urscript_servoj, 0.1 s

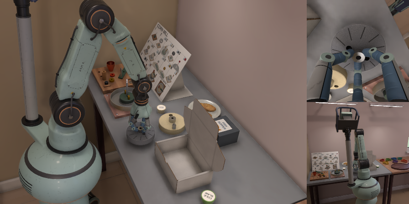R joints 18 10 141 6 22 -114, 276 -95 68, 1 0 -100, 0 100 0, 19, tips 0 -17 146, 17 10 147, -14 8 146. Torso joints 291. Base. Camera -474 -962 1082, 55 58 -60, 74 -67 3
servoj([0.3210, 0.1818, 2.4648, 0.1134, 0.3793, -1.9956])
rq_move(220)
set_thumb([0.000, -0.017, 0.146])
set_index([0.017, 0.010, 0.147])
set_middle([-0.014, 0.008, 0.146])
set_torso([0.291])
set_base([0.000, 0.000, 0.0000])

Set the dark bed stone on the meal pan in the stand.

servoj([0.3036, 0.1007, 2.4499, 0.0866, 0.4743, -1.9413])
rq_move(211)
set_thumb([0.000, 0.013, 0.127])
set_index([-0.021, -0.013, 0.114])
set_middle([0.021, -0.010, 0.117])
